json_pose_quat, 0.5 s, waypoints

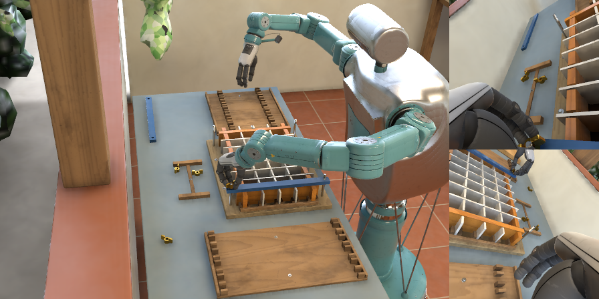R 466 -352 968, 0 0 -100, 64 77 0, 37, tips 16 21 125, 23 73 126, 7 72 126. L 620 172 904, -1 -3 -100, -65 76 -2, 12, tips 15 -32 125, 24 -57 125, 7 -60 126. Base. Camera 885 1473 1933, -15 -81 -56, -99 17 2
{"right": {"position": [0.466, -0.352, 0.968], "rotation": [0.001, 0.341, 0.940, 0.001], "gripper": 0.037, "thumb": [0.016, 0.021, 0.125], "index": [0.023, 0.073, 0.126], "middle": [0.007, 0.072, 0.126]}, "left": {"position": [0.620, 0.172, 0.904], "rotation": [0.010, 0.344, -0.939, 0.013], "gripper": 0.012, "thumb": [0.015, -0.032, 0.125], "index": [0.024, -0.057, 0.125], "middle": [0.007, -0.060, 0.126]}, "base": [0.000, 0.000, 0.000]}

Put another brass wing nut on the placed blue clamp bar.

{"right": {"gripper": 0.036, "middle": [0.007, 0.073, 0.125]}, "left": {"position": [0.619, 0.172, 0.925], "gripper": 0.033, "thumb": [0.015, -0.023, 0.124], "index": [0.024, -0.070, 0.125], "middle": [0.007, -0.070, 0.125]}}
